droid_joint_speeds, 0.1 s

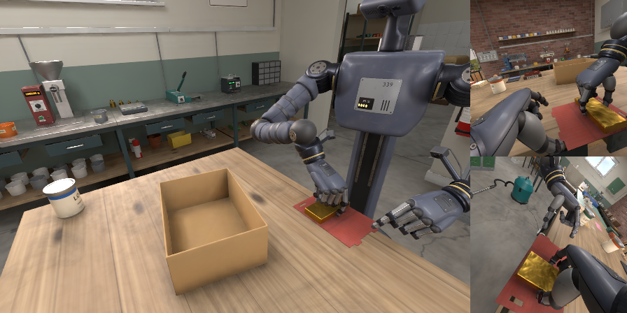R joints 51 24 -55 102 64 -74 -12, 493 7 17, 0 0 -100, 30 95 0, 34, tips 15 13 124, 15 79 125, 6 45 62, -10 42 56, -22 42 51. L joints 39 65 -59 120 43 -21 57, 509 141 46, 17 -60 -78, -90 22 -37, 51, tips 15 -2 125, 15 -92 126, 6 -44 74, -10 -41 66, -22 -39 60. Torso joints 622. Base. Camera 1029 146 435, -66 -60 -45, -65 75 -5

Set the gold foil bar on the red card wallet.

[0.00, 0.00, 0.00, 0.01, 0.00, 0.00, 0.00, 0.60, 0.000, -0.049, 0.001, -0.001, 0.047, 0.001, 0.000, 0.000, 0.000, 0.000, 0.000, 0.000, 0.000, 0.000, 0.000, 0.00, 0.00, 0.01, 0.01, -0.01, -0.01, 0.01, 0.47, 0.000, 0.000, 0.000, 0.000, 0.000, 0.000, 0.000, 0.000, 0.000, 0.000, 0.000, 0.000, 0.000, 0.000, 0.000, -0.001, 0.000, 0.000, 0.00]
